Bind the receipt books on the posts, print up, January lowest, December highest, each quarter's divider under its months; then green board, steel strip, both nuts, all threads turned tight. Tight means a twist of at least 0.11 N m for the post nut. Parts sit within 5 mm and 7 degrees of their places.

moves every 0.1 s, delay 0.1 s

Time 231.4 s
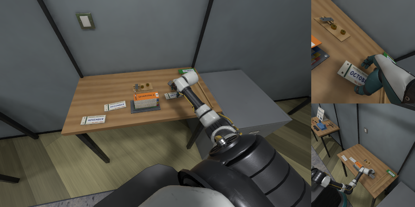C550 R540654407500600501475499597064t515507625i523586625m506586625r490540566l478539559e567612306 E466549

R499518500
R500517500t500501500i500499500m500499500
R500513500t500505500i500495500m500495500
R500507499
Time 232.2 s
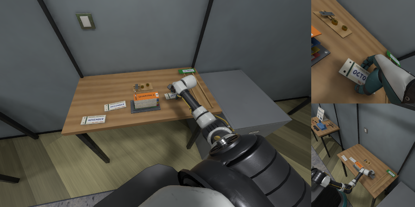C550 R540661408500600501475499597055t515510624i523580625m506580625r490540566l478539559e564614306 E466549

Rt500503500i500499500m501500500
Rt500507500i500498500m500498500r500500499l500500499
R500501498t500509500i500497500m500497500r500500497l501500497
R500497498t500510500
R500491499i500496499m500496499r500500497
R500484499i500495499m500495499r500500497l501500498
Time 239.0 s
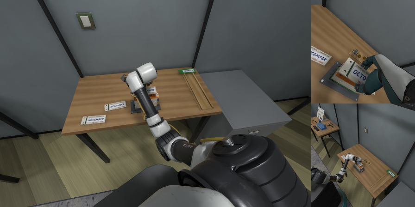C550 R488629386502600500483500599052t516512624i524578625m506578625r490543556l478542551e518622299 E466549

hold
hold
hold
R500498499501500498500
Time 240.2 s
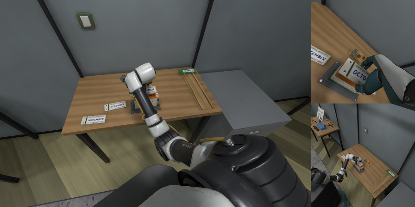C550 R488629386505600501483500599052t516512624i524578625m506578625r490543556l478542551e517622298 E466549

R502500498
R501501500
hold
R499501500
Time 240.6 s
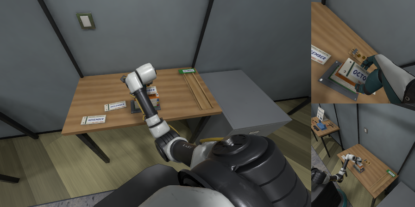C550 R489629386505600501483500599052t516512624i524578625m506578625r490543556l478542551e517622298 E466549

R499501499
hold
hold
hold
R499506498
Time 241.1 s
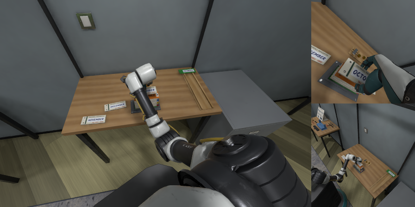C550 R489630386505600501483500599052t516512624i524578625m506578625r490543556l478542551e517622298 E466549

R499511498500500502500
R500510498
hold
hold
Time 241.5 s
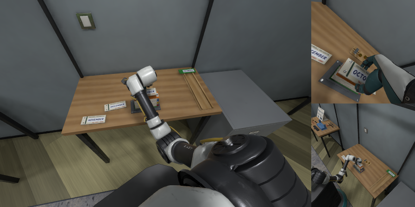C550 R488633386503600501483500599052t515512624i524578625m506578625r490543556l478542551e519623297 E466549

hold
R499506499
R500512499
R500516498500501499500
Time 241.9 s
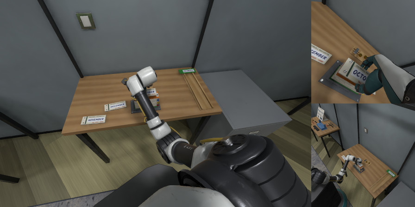C550 R488635386503600501483500599052t515512624i524578625m506578625r490543556l478542551e519624296 E466549

R500514499t501509500i499496500m500495499
R499510499t500503500i500499500m500498500
R500505499t500499500i500501500m500501500
Rt500497500i500503500m500503500
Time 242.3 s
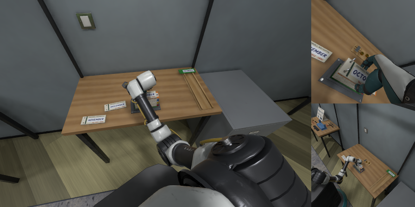C550 R488639386504600501484500599054t516510625i524579626m507579626r490543556l478542551e519625295 E466549

Rt500495500i500505500m500505500
Rt500495500i500507500m500507500r500498504l501498503
Rt500498500i500505500r500499504l501497505
Rt500501500r500498507l501497505
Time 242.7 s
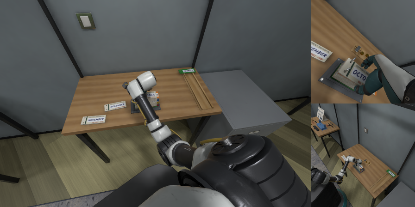C550 R489639386504600501484500599065t515506625i524586626m507586626r490541559l478540553e520625295 E466549

R499496498l500499505
R500488498500499500500r500500504
R501479492500497500500r500500502l500500503
R505475483500494501500r500500502
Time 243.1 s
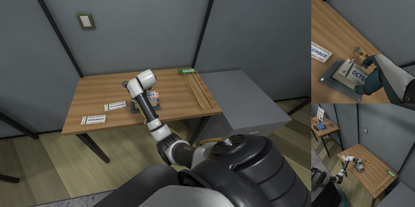C550 R489635385504600501482500598064t516507625i524586626m507586626r490541564l478539558e519624296 E466549

R507474475500492502500
R509475471500491502500r500500502l501500501
R507477473499492501500
R505483478499494501500
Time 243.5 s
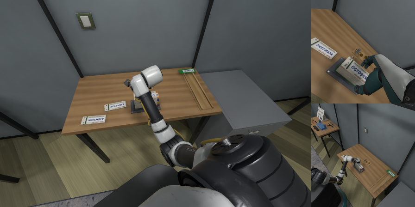C550 R492625375501600501471499596064t516507625i524586626m507586626r490541566l479539560e523626294 E466549

R503490486499496501500
R501496493
hold
hold
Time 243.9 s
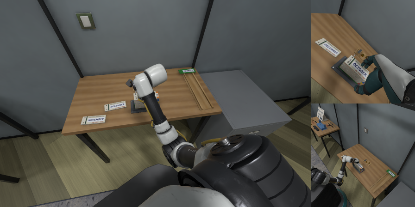C550 R492622372500600501468500595064t516507625i524586626m507586626r490541566l479539560e524626294 E466549

hold
B501502499
B503507497
B506516495
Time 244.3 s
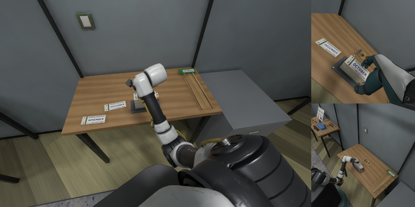C550 R492622372500600500468500595064t516507625i524586626m507586626r490541566l479539560e523626294 E466549

B509525492
R496500498 B513533489
B516541486
B519548484
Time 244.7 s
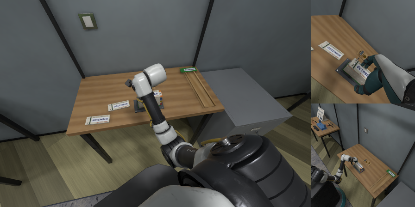C550 R491621371500600501468500595064t516507625i524586626m507586626r490541566l479539560e522626294 E466549

B521553482
B523557481
B525562479
B526566478
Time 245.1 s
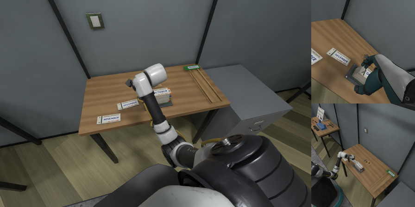C550 R492622372500600500468500595064t516507625i524586626m507586626r490541566l479539560e523626294 E466549

B527568477
B527568477
B527568477
B526566478
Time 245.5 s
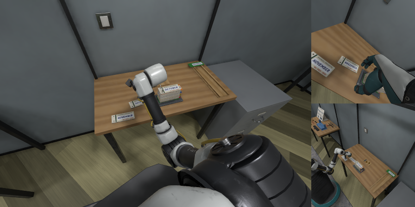C550 R492622372501600500468500595064t516507625i524586626m507586626r490541566l479539560e525626294 E466549

B526563478
B524559479
B522555481
B519549484
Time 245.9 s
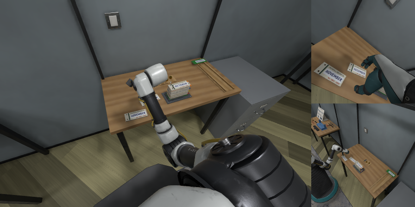C550 R493622372501600500468500595064t516507625i524586626m507586626r490541566l479539560e526626294 E466549

B517544485
B514536488
B511528491
B508519494
